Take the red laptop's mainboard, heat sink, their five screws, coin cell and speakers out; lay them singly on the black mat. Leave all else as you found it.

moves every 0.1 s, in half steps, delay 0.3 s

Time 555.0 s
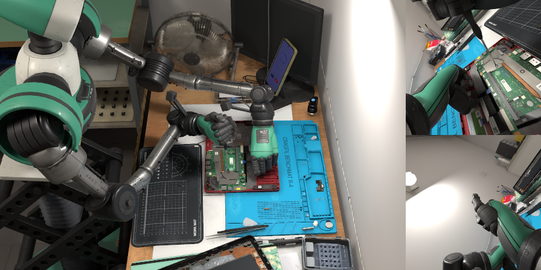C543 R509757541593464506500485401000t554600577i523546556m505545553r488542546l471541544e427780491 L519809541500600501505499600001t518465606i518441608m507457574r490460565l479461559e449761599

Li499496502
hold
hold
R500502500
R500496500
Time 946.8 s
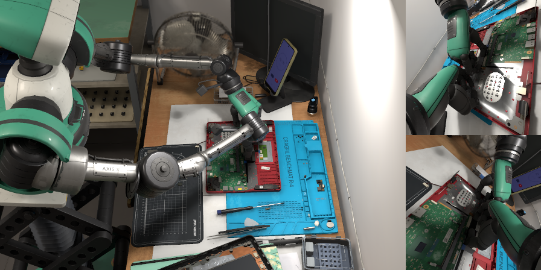C543 R515811561500600500504500600013t517526606i518565607m507543573r490540565l479539559e456748483 L513811582501600499433501574001t517465606i518441608m506456574r490460566l478461560e417764623

R500504500i501493498m500500497r500500497l501501498
Rt500502500i501497500m500500497l500500498
R500506500t500502499m500500497r499501498l500500498
R500506500
R500504500i500497500m500501500l500501500
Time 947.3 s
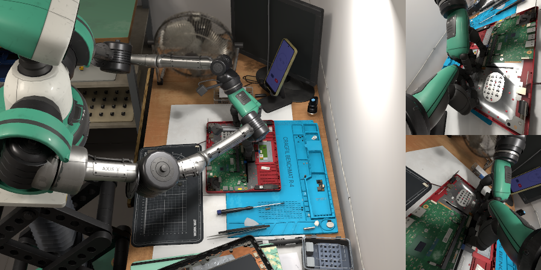C543 R515810561500600501504499600010t518528606i518563607m507543568r491540561l479540555e456748483 L513811582501600499433501574001t517465606i518441608m506456574r490460566l478461560e417764623

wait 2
R500502500
hold
R500500500e504492498 Li499497503
R500498500e506490495
R500496500e508492495
R502496500e506494495
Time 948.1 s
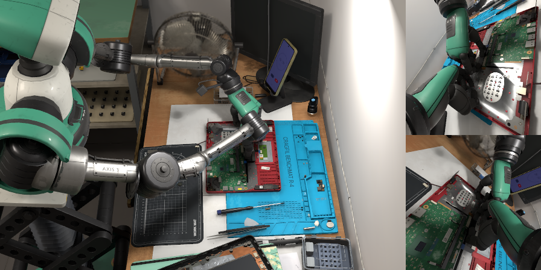C543 R515810561500600500504500600010t517529606i518563607m507544567r490541560l479540554e456747482 L513811582501600499433501574001t517465606i518441608m506456574r490460566l478461560e417764623

R502492500e506492495 Li499497503
R502492500m500499501r500500501e506490495
R502490500e506490497
R502490500e506490497
R504488502e506490497
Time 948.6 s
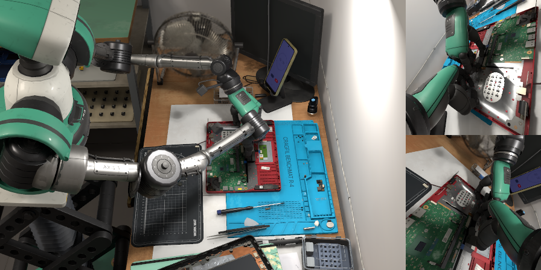C543 R515809561500600500504500600009t518529606i518563608m507544567r490541560l479540554e458745481 L513810582501600499433501574001t517465606i518441608m506456574r490460566l478461560e417764623

R504488502e508488497
R504488502e508488497
R504488500e508490497
R504488500e506492499 L498508500
R506490501e504490502
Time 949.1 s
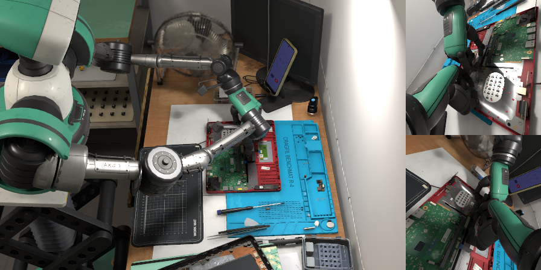C543 R515808561499600500504500600009t518529607i518563608m507543568r490541561l479540555e458744481 L513810582501600499433501574001t517465606i518441608m506456574r490460566l478461560e417764623

R506492501e504488502
R504494502t500501499i501494496e504490502
R506494501t499502498m500501499r500500499e504490504 L498510500
R506494501t499503498r500501499l500500499e504490504
R506494499t499504498i501494496m500501498r500501498
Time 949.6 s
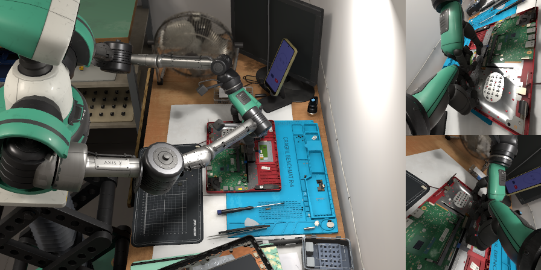C543 R516806561500600500503500600010t518528607i518564609m507543568r490541561l479540555e460741481 L513810582501600499432501574001t517465606i518441608m506456574r490460566l478461560e417764623

hold
Rt499505497i501492495m500500498r500501498l500501498 L496510498
R504496502
Rm500500498r500501498l500501498 Li499498501
R504496502502502502500
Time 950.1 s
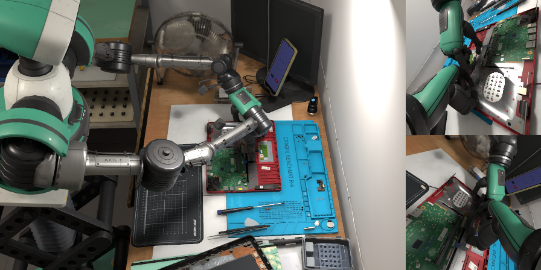C543 R517806561500600500503500600011t518528607i518564609m507545566r490542559l478541554e460739481 L513810582500600499432501573002t517465606i518441609m506456574r490460566l478461560e417764623

L496510498i499499501
hold
hold
R502498500
R498500500 Li500500501
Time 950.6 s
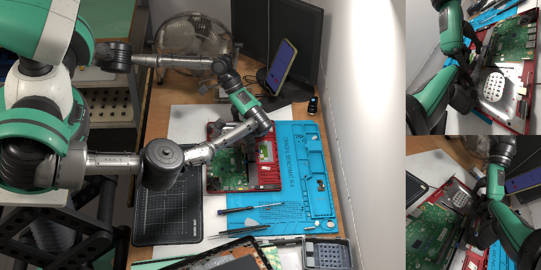C543 R517806561500600500503500600011t518528607i518564609m507545564r490543557l478542551e460739482 L513810582500600499432501573002t517465606i518440609m506456574r490460566l478461560e417764623

R496502500
R494504501
R494506501 Li500500501
R494508501
R494510501 Li500500501
R494512501
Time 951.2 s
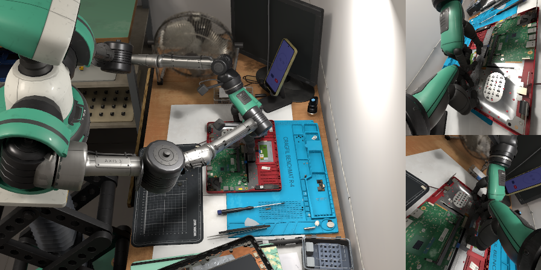C543 R516806561500600500504500600011t517528607i518564608m507545564r490543557l478542551e460740480 L513810582500600499432501574002t517465606i518441608m506456574r490460566l478461560e417764623

R496512500t501507497i501491496m500501499r500500499 L496510500
R498510500t501505499i500496500
R500508500t500499503i499502504m499499511r500497510l501497508 Li499499501
Rt500500503i500499504
Rt500502502i500498502
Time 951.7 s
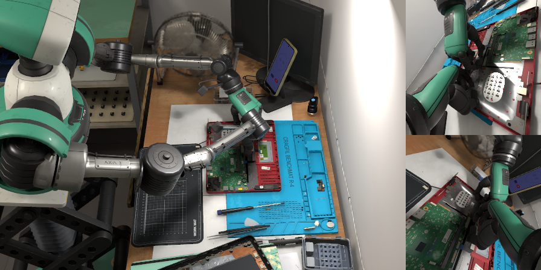C543 R515809561500600501504499600001t517534604i519556604m507545563r490543556l478542551e460741480 L513811582501600499432501574001t517465606i518441608m506456574r490460566l478461560e417764623

R500502500t500503501i500497502
Rt500504500i500496500
R500500500t500504500
Rt500504500
Rt500504500
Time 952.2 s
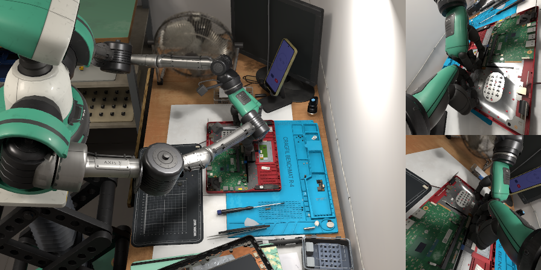C543 R515809561500600501504499600000t518537606i519553608m506544574r490540566l479539559e459741481 L513811582501600499432501574001t517465606i518441608m506456574r490460566l478461560e417764623

Rt500502499i500498499
R502502500t501504497i501494497m500500497r500500498l500501498 Lt500499500
Rt501506496i502492496m500500498l501500498
R500498500t501503497i501497497m500500498r500500498
R500496500t500495500i499506500m500500501r500500501l500500501
R502490498t500488502i497514501m500500502
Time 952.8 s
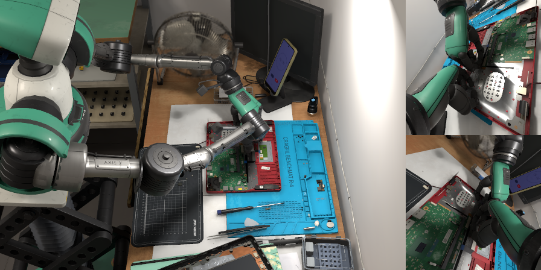C543 R515809561500600501504499600000t518541606i519551607m506544572r490540565l478539558e459741481 L513811582501600499432501574001t517465606i518441607m506456574r490460566l478461560e417764623

R501486494t500488500i498515501l500500502
R500484484t500491500i498510500 Lt500501500i499500502
R499484470m500500501
R501486454i499501500
R502490440
